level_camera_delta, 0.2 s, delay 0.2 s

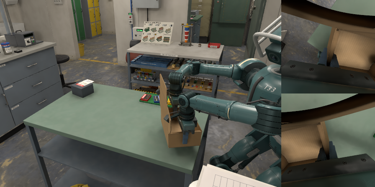R 164 618 962, 1 100 0, -8 0 100, 9. L 179 622 752, 0 100 0, -6 0 100, 9. Base. Camera 706, -1 45 89, 100 3 0

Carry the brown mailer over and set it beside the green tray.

R500500501500499501492 L501500500499500499491 B475466500
